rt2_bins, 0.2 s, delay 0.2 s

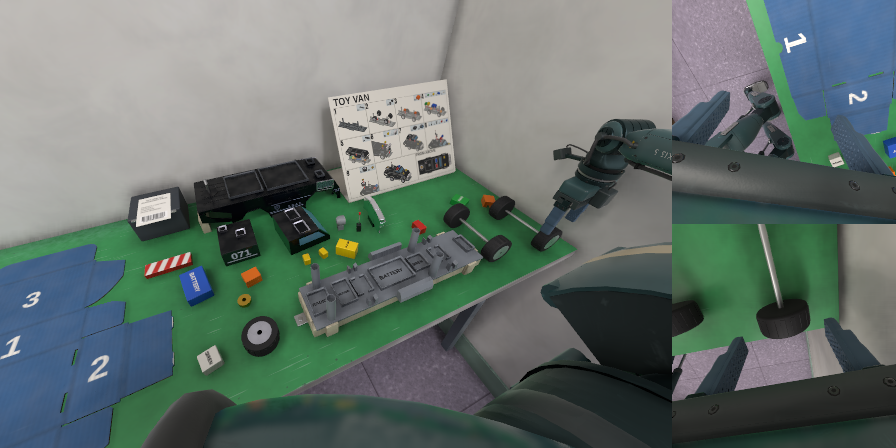R 307 -707 91, 0 -1 -100, 2 -100 1, 83. L 299 377 198, -1 1 -100, 87 -49 -1, 110. Base. Head -25 43. Camera 105 -35 517, 67 -31 -68, -42 -91 0

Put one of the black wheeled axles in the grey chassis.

0 128 128 114 128 128 128 63 128 128 128 128 128 128 0 128 128 128 128 128
